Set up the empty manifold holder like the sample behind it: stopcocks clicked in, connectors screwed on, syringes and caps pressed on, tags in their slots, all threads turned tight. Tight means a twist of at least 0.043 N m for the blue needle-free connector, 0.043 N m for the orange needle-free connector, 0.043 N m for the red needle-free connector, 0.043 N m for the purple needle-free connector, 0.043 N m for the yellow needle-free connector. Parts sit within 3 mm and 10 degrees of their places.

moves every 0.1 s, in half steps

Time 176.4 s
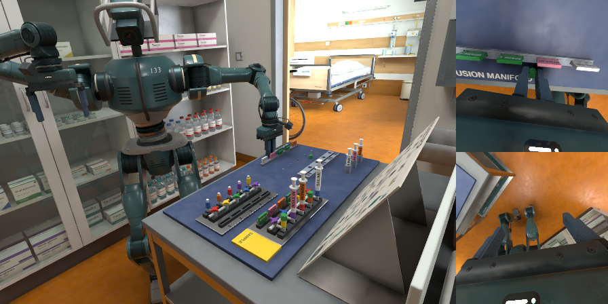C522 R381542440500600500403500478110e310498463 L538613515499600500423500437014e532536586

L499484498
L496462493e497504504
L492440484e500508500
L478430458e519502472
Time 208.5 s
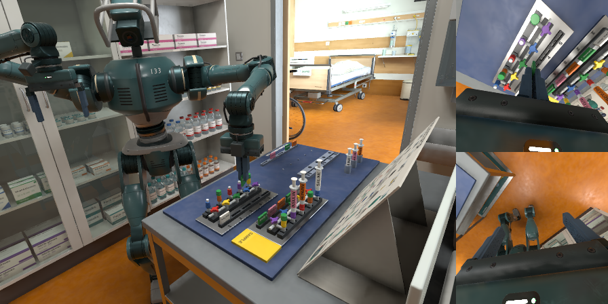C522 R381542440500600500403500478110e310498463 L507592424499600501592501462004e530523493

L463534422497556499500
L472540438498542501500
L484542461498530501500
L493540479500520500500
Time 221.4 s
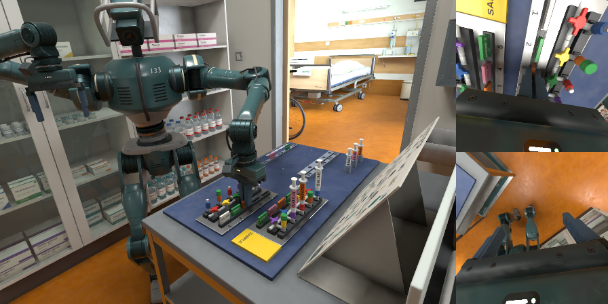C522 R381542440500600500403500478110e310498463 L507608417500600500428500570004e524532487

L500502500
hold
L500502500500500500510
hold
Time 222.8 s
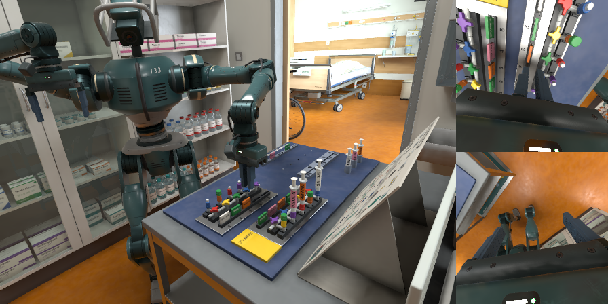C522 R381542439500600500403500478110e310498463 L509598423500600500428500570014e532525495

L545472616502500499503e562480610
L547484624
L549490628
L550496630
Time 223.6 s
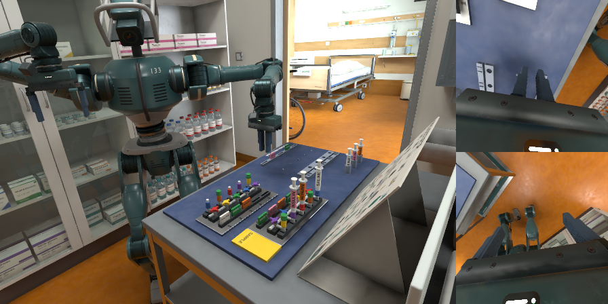C522 R381542440500600500403500478110e310498463 L529592478500600499428500569017e546530551

L546518622
L541526607e461534611
L534532591e460528591
L522536559e472518553
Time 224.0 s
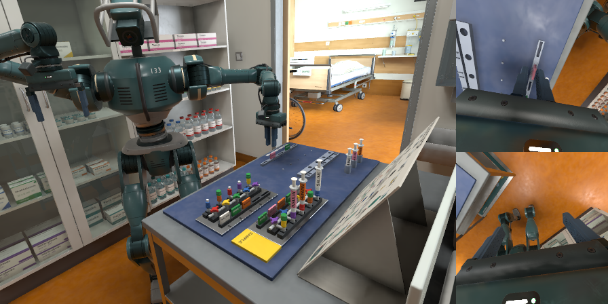C522 R381542440500600500403500478110e310498463 L538597501500600500428500569017e538537576

L513536534
L506528515
L503516505
hold
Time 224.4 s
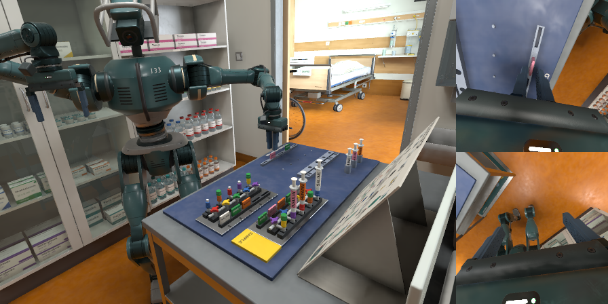C522 R381542440500600500403500478110e310498463 L540602506500600500428500569017e536538580

L500502500
hold
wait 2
L500510500500498500500
L500520500
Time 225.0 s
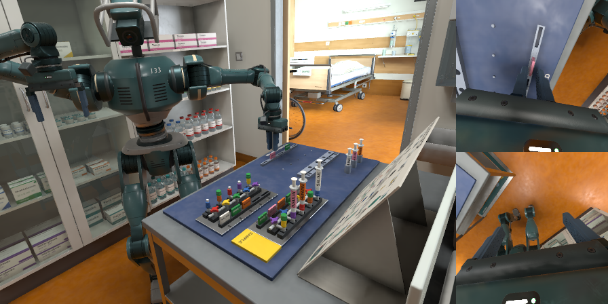C522 R381542440500600500403500478110e310498463 L540603506500600500428500569017e536537579

L500528500
L500528500
L500522500
L500514500
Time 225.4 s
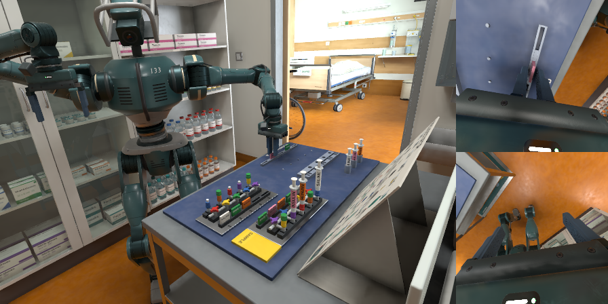C522 R381542440500600500403500478110e310498463 L540609506500600500427500568017e537537578

L499508498
L500504500
hold
hold
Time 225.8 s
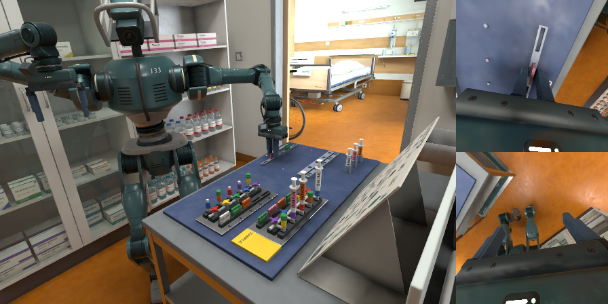C522 R381542440500600500403500478110e310498463 L540610506500600500427500568017e537536578

L500500500500500500483
hold
hold
hold
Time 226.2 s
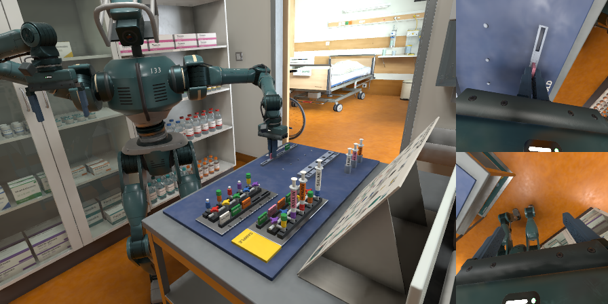C522 R381542440500600500403500478110e310498463 L540610506500600500427500568004e537536578

hold
hold
L500494500
L500486500
L500470500500504500500
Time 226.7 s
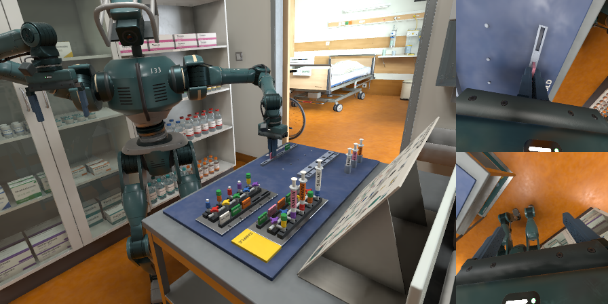C522 R381542440500600500403500478110e310498463 L540609506500600500427500568004e537537578

L497458495500512500500e497506504
L492448477500530500500e508504485
L487444457500548500500e520494460
L481454433502570499500e533484433
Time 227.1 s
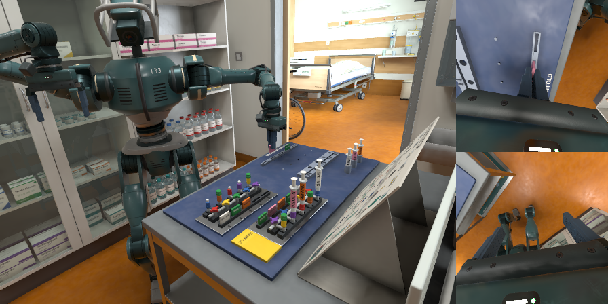C522 R381542440500600500403500478110e310498463 L539600502500600500438500579004e538537575

L474470416500584500500
L472484413500590500500
L473492415500592500500
L476498420500594500500
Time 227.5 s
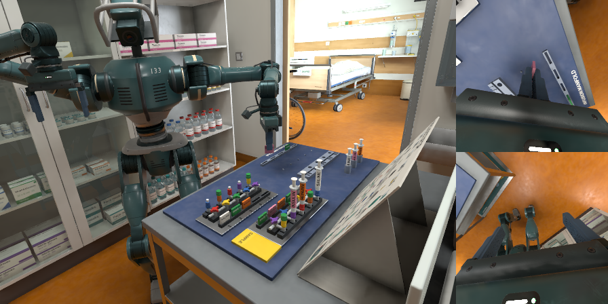C522 R381542440500600500403500478110e310498463 L533594483500600501504499600004e545531556

L475500423498594501500
L476500424498594501500e503478419
L476500424498596501500e499476417
L479498425500594500500
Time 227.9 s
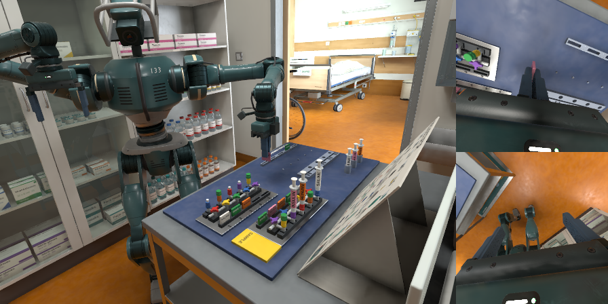C522 R381542440500600500403500477110e310498463 L528594469500600501561500579004e547526538

L477500426500594500500
L476500424500594500500
L476502424498594501500
L473502419498594501500e475490418
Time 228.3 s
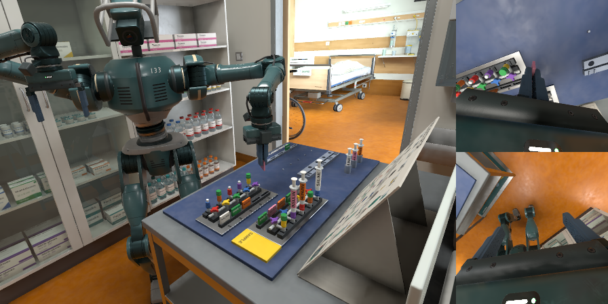C522 R381542440500600500403500478110e310498463 L523594450500600501599500513004e544525520

L475504418500592500500
L475506418500584500500
L476512424498574501500
L478522437498560501500
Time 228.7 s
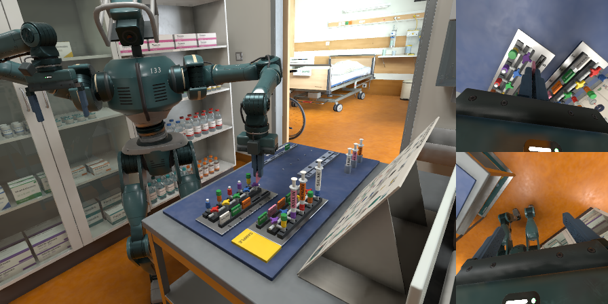C522 R381542440500600500403500478110e310498463 L518596433500600501589501454004e537524503

L483526446498548501500
L490530464499534498500
L495530482499522498500
L499522494498512501500
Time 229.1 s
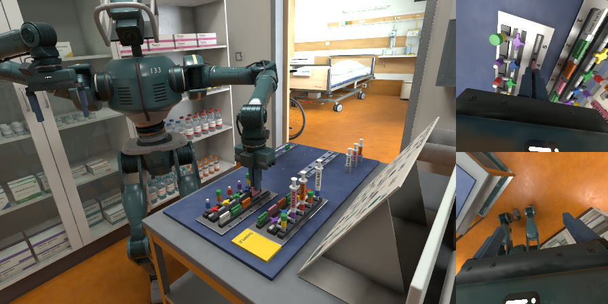C522 R381542440500600500403500478110e310498463 L515602425500600501573500432004e532528495

L499514498
L500504500500500500500
hold
hold
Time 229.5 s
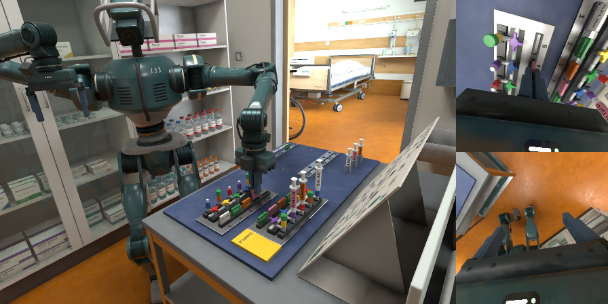C522 R381542440500600500403500478110e310498463 L515604425500600500572500430004e532529495

L500504500506500494500
L500508500511500490500
L500512500509500491500
L500512500504500495500
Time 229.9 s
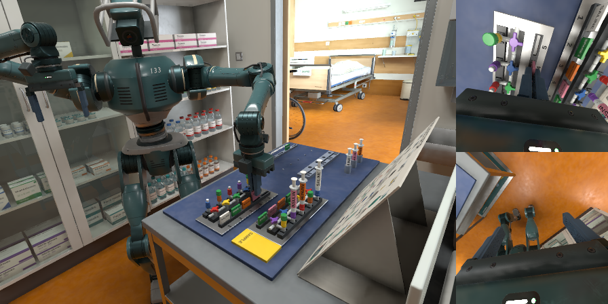C522 R381542440500600500403500478110e310498463 L515605425505600506572500430004e529529492

L498508501
L494504501
L496504500496500502500
L500508500494500506500
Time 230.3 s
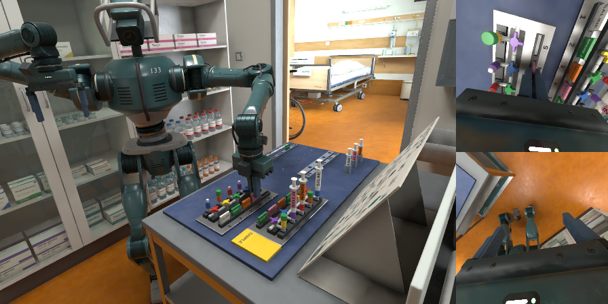C522 R381542440500600500403500478110e310498463 L515606425506600505572500430004e529529492

L503512501493500508500
L503514501493500508500
L502508499494500506500
hold
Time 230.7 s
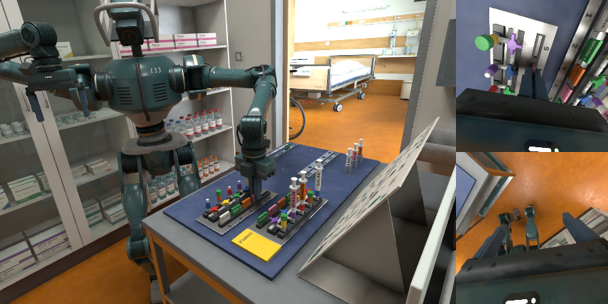C522 R381542440500600500403500478110e310498463 L515608425500600500572500430004e531531495

hold
L500502500500500500510
hold
hold
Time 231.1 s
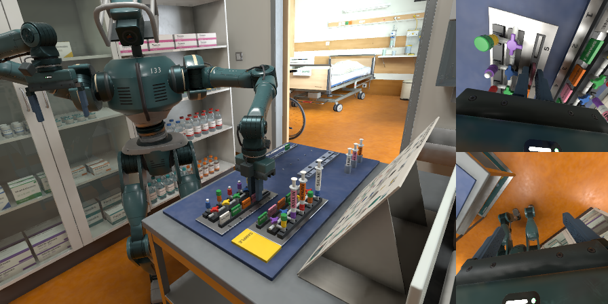C522 R381542440500600500403500478110e310498463 L515609425500600500572500430014e531531495

hold
hold
L500494500
L501486502
L502468504
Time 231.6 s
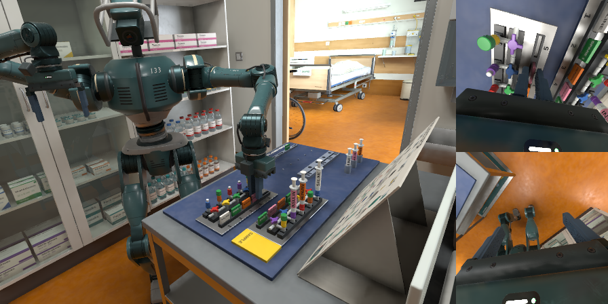C522 R381542440500600500403500478110e310498463 L515607425500600500572500430014e532530495

L506456511e508472511
L518454538e526468541
L533464571e543478572
L546480600502500499500
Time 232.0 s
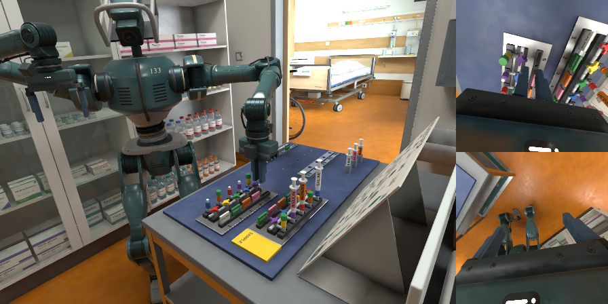C522 R381542440500600500403500478110e310498463 L520598436500600500572500430014e537525504

L553492617502500499503
L555498622
L556500624
L555500622
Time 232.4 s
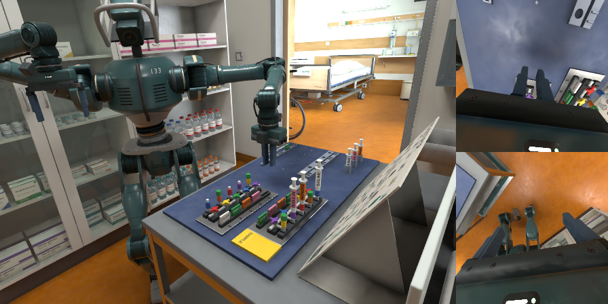C522 R381542440500600500403500478110e310498463 L531597462500600500572500430017e546527530

L555500622
L555500622503498501500
L554500623
L555500622
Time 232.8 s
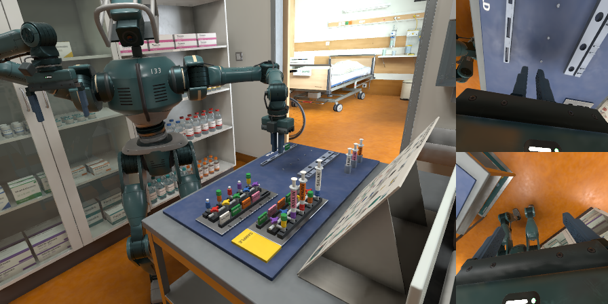C522 R381542440500600500403500478110e310498463 L542597488500600500572500431017e545532559

L555502622
L555502620e449530613
L551502618
L546506605
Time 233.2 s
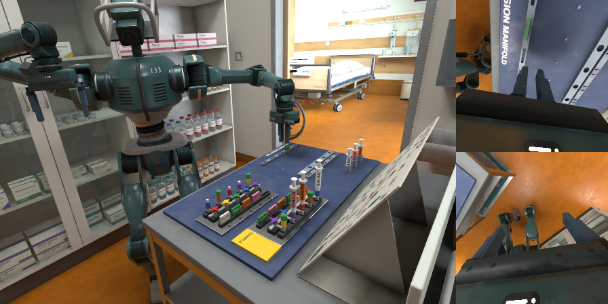C522 R381542440500600500403500478110e310498463 L553597513500600500572500431017e534538583

L540510589
L530518566
L520524542500498500500e480510522
L510522519
